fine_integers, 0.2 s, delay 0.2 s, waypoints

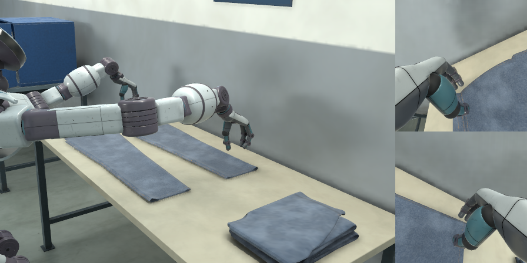R 996 -395 107, 2 -2 -100, 99 -16 2, 50, tips 21 23 153, 30 93 155, 6 93 154. L 965 487 92, -1 0 -100, -98 -22 1, 49, tips 21 -23 153, 30 -93 155, 6 -93 154. Base. Camera -172 -1633 733, 58 75 -32, 80 -60 3
99608,-39509,10658,23692,20235,12,4955,2143,2290,15301,2977,9263,15473,585,9306,15446,96455,48656,9170,24414,-19590,-146,4943,2149,-2287,15301,2969,-9265,15472,594,-9276,15446,0,0,0

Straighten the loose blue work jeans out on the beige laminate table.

104403,-42514,7154,22331,21998,31,5009,2163,2292,15286,2975,9311,15397,585,9301,15450,101597,47437,6118,24817,-19189,-86,5005,2169,-2292,15286,2966,-9311,15396,592,-9288,15447,2,-7,-3
